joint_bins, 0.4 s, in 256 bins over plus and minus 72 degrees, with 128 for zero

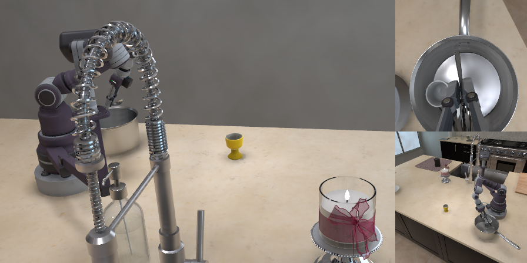R joints 33 65 93 102 63 50 47, 189 142 138, -33 40 -85, 78 63 0, 4. Camera -255 -1300 671, 41 82 -40, 87 -48 -9

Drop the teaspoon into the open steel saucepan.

125 140 114 130 121 113 124 0
